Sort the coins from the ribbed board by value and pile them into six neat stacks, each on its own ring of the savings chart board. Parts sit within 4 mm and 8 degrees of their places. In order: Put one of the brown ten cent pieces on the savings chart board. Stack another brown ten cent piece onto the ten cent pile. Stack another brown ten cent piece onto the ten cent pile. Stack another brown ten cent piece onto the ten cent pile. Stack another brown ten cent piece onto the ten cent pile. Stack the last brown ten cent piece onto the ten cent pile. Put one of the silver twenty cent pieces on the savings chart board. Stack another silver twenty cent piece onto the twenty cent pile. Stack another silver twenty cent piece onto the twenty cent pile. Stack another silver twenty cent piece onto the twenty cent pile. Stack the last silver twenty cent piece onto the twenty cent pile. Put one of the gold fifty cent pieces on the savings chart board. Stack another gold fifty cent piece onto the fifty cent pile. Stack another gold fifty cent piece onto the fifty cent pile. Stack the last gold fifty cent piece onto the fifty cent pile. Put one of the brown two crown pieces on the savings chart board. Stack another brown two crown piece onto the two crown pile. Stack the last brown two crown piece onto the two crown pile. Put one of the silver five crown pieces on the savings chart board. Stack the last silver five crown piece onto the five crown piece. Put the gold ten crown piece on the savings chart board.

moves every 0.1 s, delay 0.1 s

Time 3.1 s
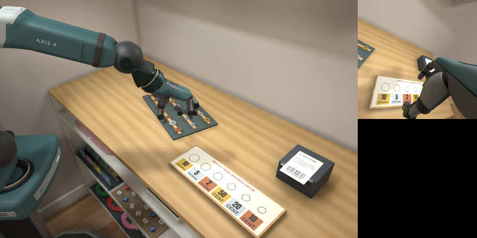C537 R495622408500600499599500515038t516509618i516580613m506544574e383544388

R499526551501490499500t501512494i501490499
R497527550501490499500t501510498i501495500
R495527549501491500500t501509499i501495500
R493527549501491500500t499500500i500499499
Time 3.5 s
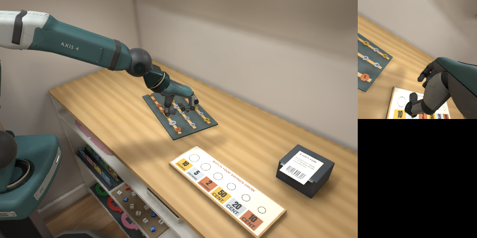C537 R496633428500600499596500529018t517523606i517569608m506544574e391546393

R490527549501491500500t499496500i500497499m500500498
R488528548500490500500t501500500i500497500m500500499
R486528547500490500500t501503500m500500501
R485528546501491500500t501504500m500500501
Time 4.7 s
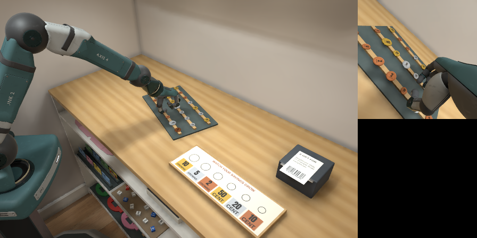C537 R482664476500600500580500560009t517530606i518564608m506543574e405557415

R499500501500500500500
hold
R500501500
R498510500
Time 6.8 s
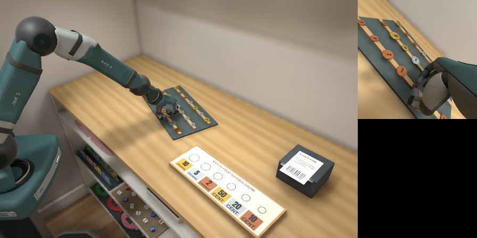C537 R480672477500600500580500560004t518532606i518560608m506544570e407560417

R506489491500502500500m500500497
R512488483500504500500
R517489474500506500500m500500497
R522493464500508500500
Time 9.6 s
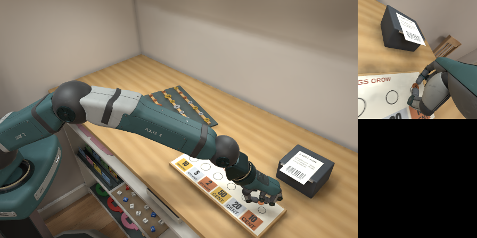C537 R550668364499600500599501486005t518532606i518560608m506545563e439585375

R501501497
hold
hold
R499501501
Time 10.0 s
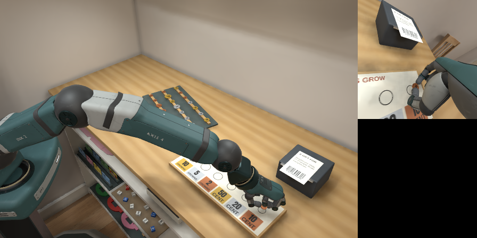C537 R551669362500600500599500485005t518532606i518560608m506545563e439587375

R498504501
R498507501
R499510500
R500508500
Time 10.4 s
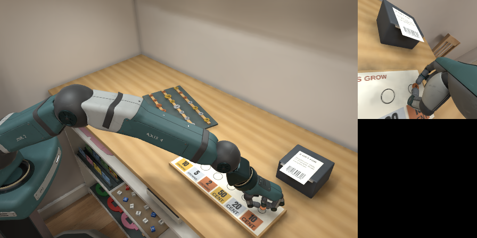C537 R550670362500600500599500485005t518532606i518560608m506545563e439586375

R500505500t500503499i501495498
Rt500501499i500498499
Rt500499500i500501500
Rt500497501i500503500
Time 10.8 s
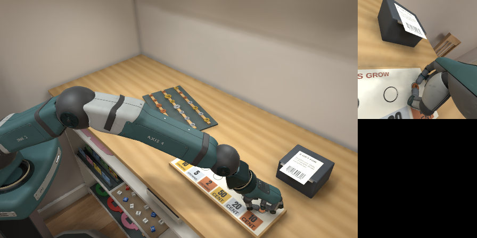C537 R550673362500600500599500485005t518532607i519560608m506545563e440587375

hold
Rt500499500
R500499500t500499499i499502500
R500496500
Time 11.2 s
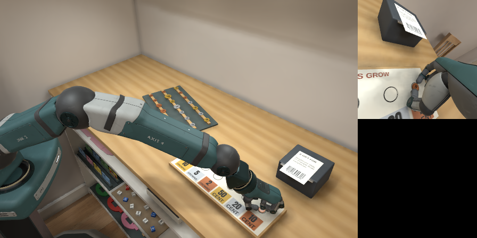C537 R550673362500600500599500485009t518530607i519563608m506545563e440587375

R500492501i500502500m500499503
R498490504500499500500i500501500m500500506
R496489510500498500500m500500506
R493488520500497500500m500500506
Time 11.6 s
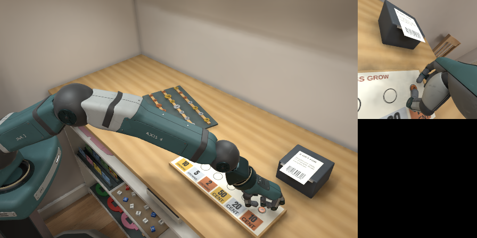C537 R550669363500600500599500486010t518529606i518565608m506544567e439586375

R490488530500496500500m500499505
R486493540500494500500m500500504
R483498547500493500500
R482500551500492500500
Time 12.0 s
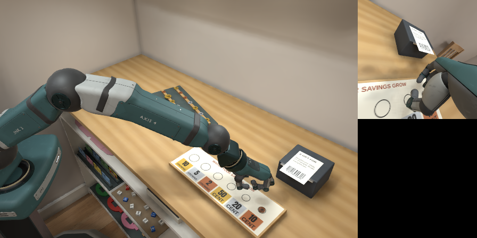C537 R544666380501600500600499495010t518529606i518565608m506544573e434577382

R482500552500492501500m500500501
R482500552500492501500
R482500552500491500500
R482500552500491500500
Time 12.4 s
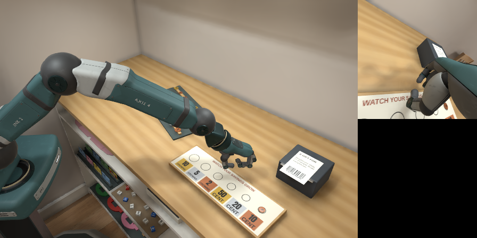C537 R538666399500600500600500506010t518529606i518565608m506544574e431573388

R482500552500492501500
R482500552500492501500
R482500553500491500500
R482499553500491500500
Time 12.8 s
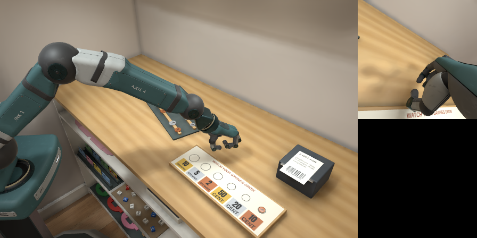C537 R530666421500600500598500519010t518529606i518565608m506544574e428570396

R482500552500491500500
R482500552500491500500
R481500553500491500500
R481500553500491500500
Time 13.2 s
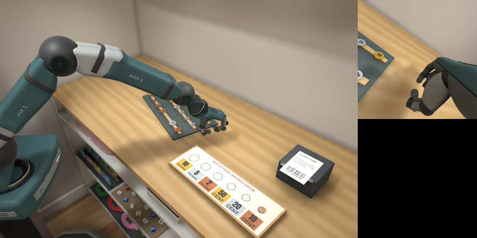C537 R522666446500600500594500534010t518529606i518565608m506544574e424569407

R481500552500491500500
R482500552500491500500
R481500552501492500500
R481500552501492500500
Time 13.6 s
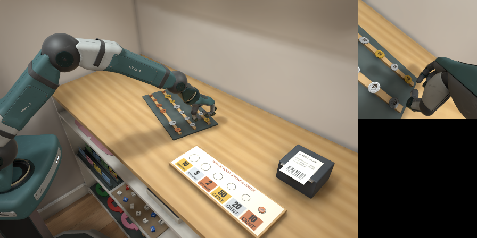C537 R515666465500600500589500545010t518529606i518565608m506544574e422570413

R481500552500491500500
R481500552500491500500
R481500552500492500500
R481502552500492500500
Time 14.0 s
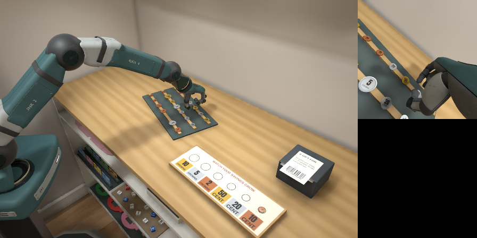C537 R508666487500600500582500557010t518529606i518565608m506544574e421574422

R481505551500492500500
R483506545501493500500
R486506536501495500500
R490506526501496500500
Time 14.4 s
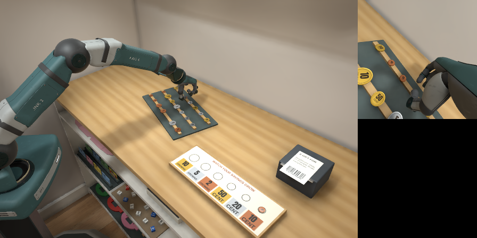C537 R501668507500600500576501565010t518529606i518565608m506544574e420580432

R494506517
R497503508
R498501502
hold
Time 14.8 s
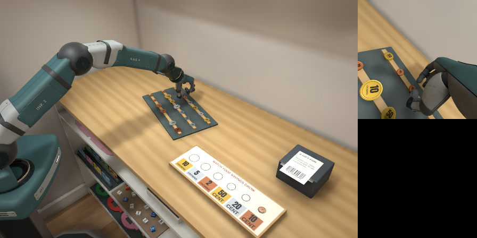C537 R499670513500600500574500567010t518529606i518565608m506544574e420585436

R500500500
R500501500
R500504500
R500507500500499500500
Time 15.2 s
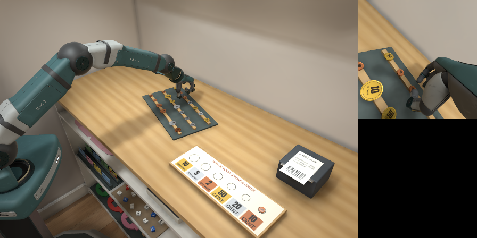C537 R499670513500600500574500567010t518529606i518565608m506544574e420584436

R500507500
R500505500
R500503499500500500500
R500501499
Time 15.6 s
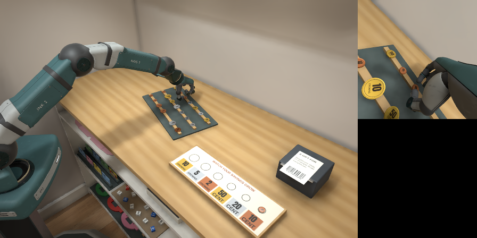C537 R499673514500600500574500568010t518529606i518565608m506544574e420586436

hold
Rt500505500i501494499
hold
Ri500495500
Rt500499500i499500500
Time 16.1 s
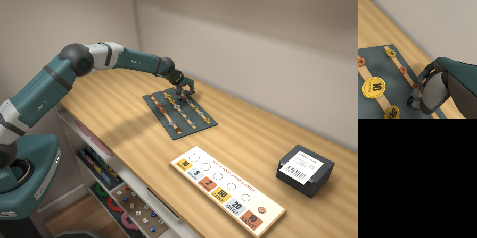C537 R499673513500600500574500568005t518532606i519561608m506544574e420586436

Rt500500499i500498499m500500499
Rt500503498i501496498m500500497
R500499500t500504498i501495498
R500496500m500500497
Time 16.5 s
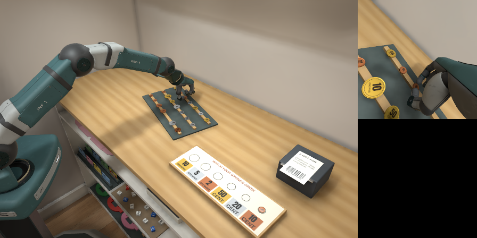C537 R499673513500600500574500568005t518532606i518560608m506544573e420586436

R500492499t501506497i501493497m500500497
R501489496500501500500m500500497
R504488490m500500497
R507488480500503500500t500506497m500500497
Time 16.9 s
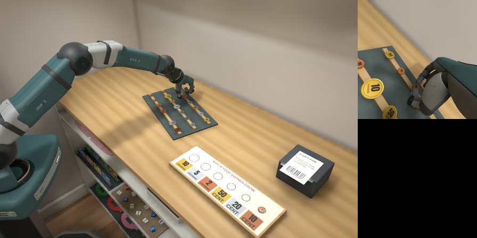C537 R499670513500600500574500567005t518532606i518560608m506544569e420584435

R510489470500505500500
R514492460500506500500m500500497
R518497453500507500500
R519500449500508500500
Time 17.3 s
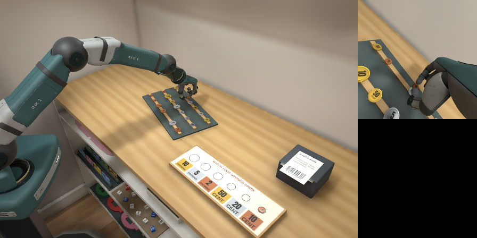C537 R503666501500600500578500562005t518532607i518560608m506544566e420578429

R519500448500509500500m500501498
R519499448500509500500
R519499448499509500500
R519500448499509500500
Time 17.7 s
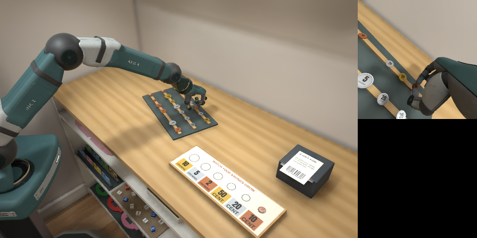C537 R510666479500600501586499552005t518532607i518560608m506545563e421572420

R519500448499509500500
R519500448499509500500
R519500448500509500500
R519500448500509500500
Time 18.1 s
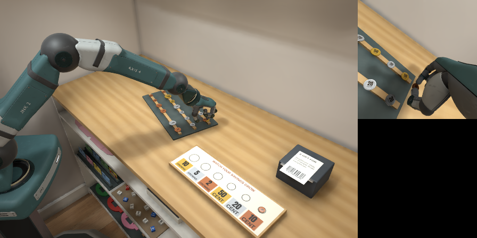C537 R518666457500600500592500540005t518532607i518560608m506545563e423569411

R519500448500509500500
R519500447499509500500
R519500447499509500500
R519500448500509500500
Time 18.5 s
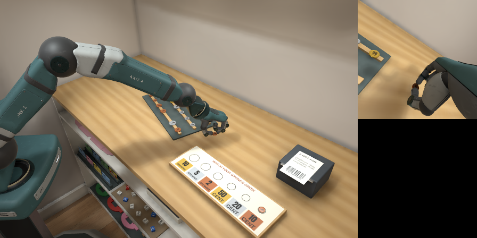C537 R526666435500600500596500527005t518532607i518560608m506545563e425569403

R518500448500509500500
R518500447500509500500
R518499447500509500500
R518500448500508500500
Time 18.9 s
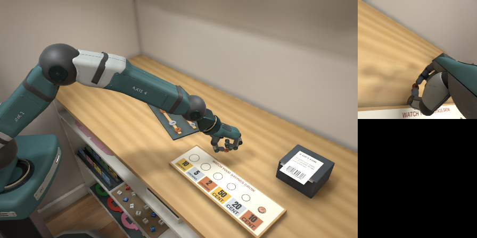C537 R533666413500600500599500514005t518532607i518560608m506545563e429571395

R519500448499508500500
R518500448500508500500
R518500447500508499500
R518502447500508499500
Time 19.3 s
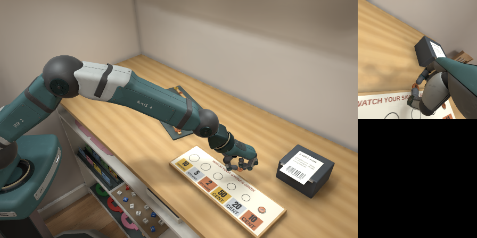C537 R541666391499600500600501501005t518532607i518560608m506545563e433575386

R518504449500508500500
R515506455500507500500
R512506463500505499500
R508505473499503499500
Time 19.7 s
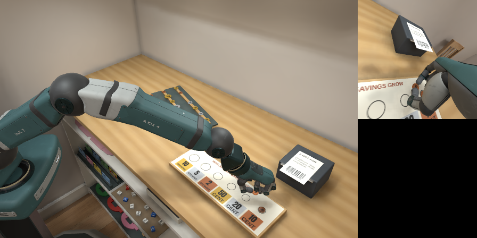C537 R548667371499600500599501489005t518532607i518560608m506545563e437582378

R506505483500502500500
R503503491
hold
R500499499500500499500
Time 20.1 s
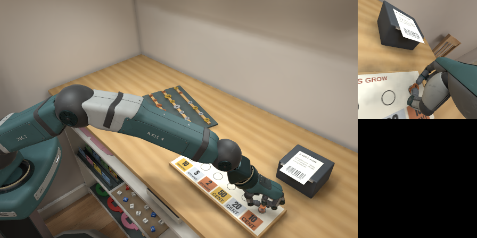C537 R551669362499600500599501485005t518532607i518560608m506545563e440587375

hold
hold
R499505500
R498509500
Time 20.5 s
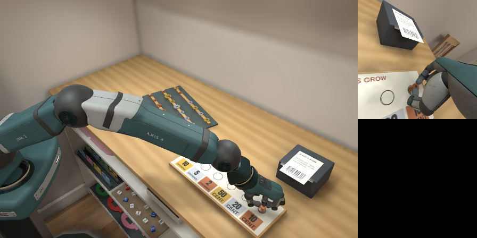C537 R551669362500600500599500485005t518532607i518560608m506545563e439586375

R499508500
R500504500t499504498i501495498
Rt500501499i500498499
Rt500499500i500501500
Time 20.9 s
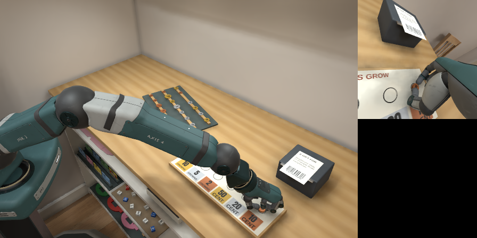C537 R550672362500600500599500485005t518532607i518560608m506545563e440587375

Rt501497500i500502500
Rt500497500
Rt500499500i500503500m500499504
Rt499499500i499503500m500498507
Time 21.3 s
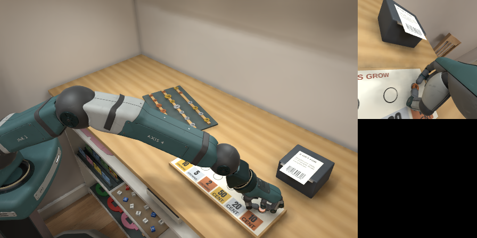C537 R550672362500600500599500485008t518530607i518562608m506545563e440587375

R500496500t499500500m500498507
R499492500m500500506
R497490504500499500500m500501505
R495490509i500500499
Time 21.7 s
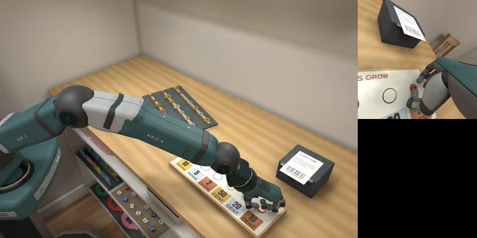C537 R550671362500600500599500485009t518529607i517565608m506543571e439586375

R490490518500497500500
R484490527500496500500
R477493536500495500500
R474497543500493500500
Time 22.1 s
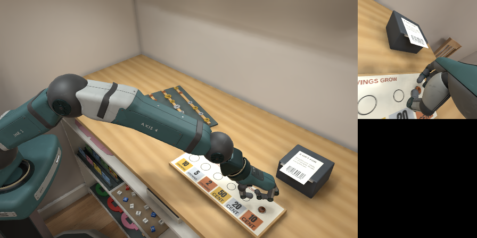C537 R545666372501600500600499490010t517529607i518565608m506544574e434577380

R473500546500493501500
R473500547500493501500
R473500547500492501500
R472500548500492501500
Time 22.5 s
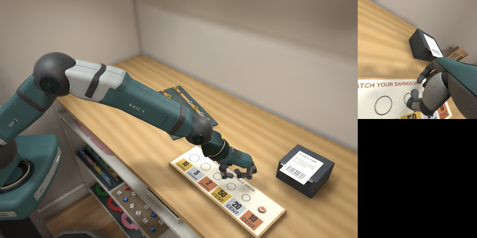C537 R535666389501600500600499500010t517529607i518565608m506544574e429570385

R472500548500492500500
R473500548500491500500
R473500547500491501500
R472500548500491501500
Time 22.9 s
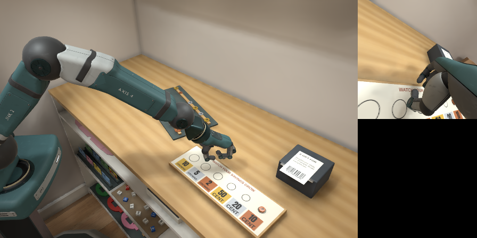C537 R523666409501600500599499513010t517529607i518565608m506544574e422564393

R472500548500491500500
R472500548500491500500
R472500548500491501500
R472500548500490501500
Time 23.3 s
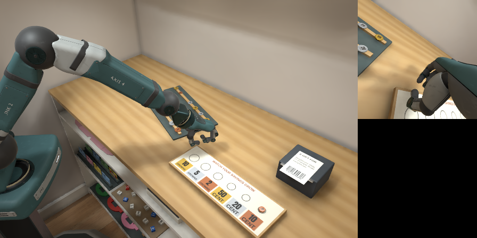C537 R512666428501600500596499526010t517529607i518565608m506544574e416560399

R472500548500490500500
R472500549501490500500
R472500549501490500500
R471500548500490501500
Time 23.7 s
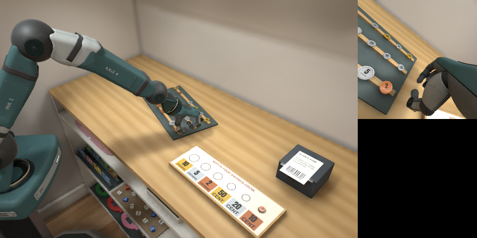C537 R500666449501600500591500541010t517529607i518565608m506544574e412558406

R471500548500490501500
R471500548500490500500
R471500548500490500500
R471500548500490500500
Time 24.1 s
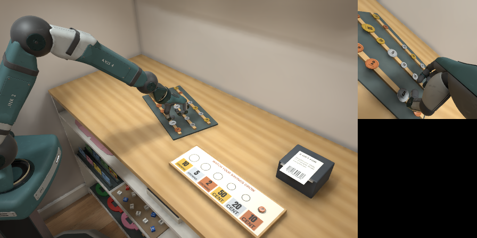C537 R488666469500600500584500554010t517529607i518565608m506544574e408558413

R471500548500490500500
R471500548501490500500
R471503547501490500500
R472505546500491500500
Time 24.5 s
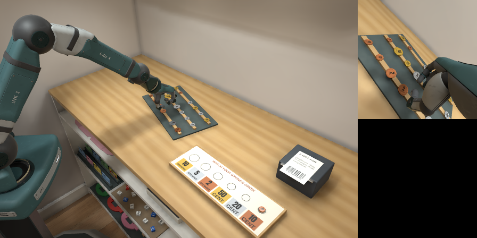C537 R477666489500600500575500566010t517529607i518565608m506544574e405560420

R475506541500492500500
R478506534500494500500
R484506524501496500500
R490506515501497500500
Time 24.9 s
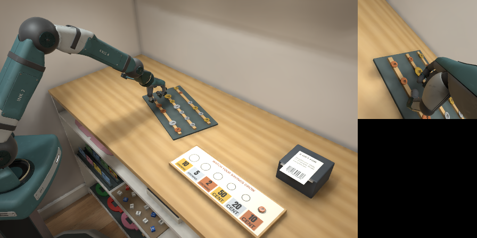C537 R467668506500600499566501575010t517529607i518565608m506544574e403564429

R495504508
R498501503
hold
hold
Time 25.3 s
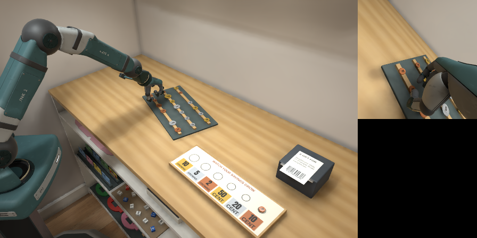C537 R464670510500600500564500577010t517529607i518565608m506544574e403566431

R500504500
R500507500
R500507499
R500505499
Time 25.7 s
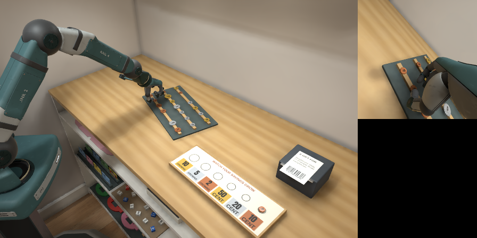C537 R464672510500600500564500577010t517529607i518565608m506544574e404566432

hold
R500501500
Rt500505500i500495500
hold
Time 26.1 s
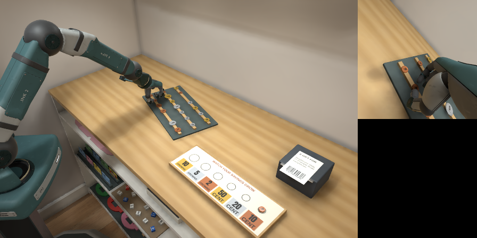C537 R464673510500600500564500577010t517529607i518565608m506544574e404567432

hold
Rt500501500i500498500
Rt500499499i500498499
Rt501501498i501496498m500500498
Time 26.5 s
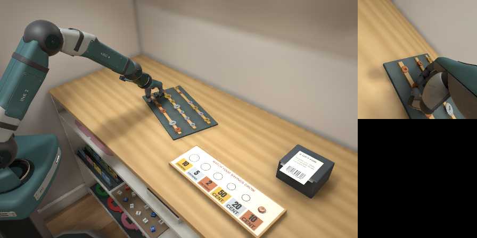C537 R464673510500600500564500577004t517533607i518561608m506544574e404567432

R500499500t501504497i501495497m500500497
R500496500m500500497
R500492499t500506498i501494498m500500497
R502489496500501500500m500500497
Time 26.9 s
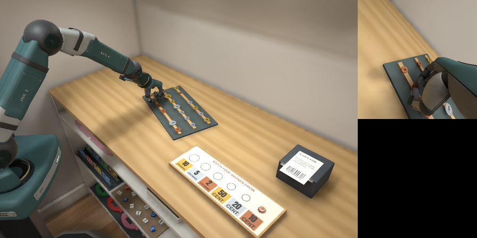C537 R464672510500600500564500577005t518532606i518560608m506544571e404566432

R506488491500502500500m500500497
R511488482500503500500m500500497
R516489472500505500500
R522493463500508500500t501506497m500500497
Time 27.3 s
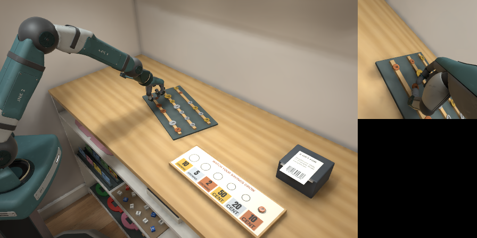C537 R467667505500600500567500574005t518532607i518560608m507544567e403563428

R526498457500509500500
R528500454499509500500
R529499453499510500500m500501498
R529500452500510500500
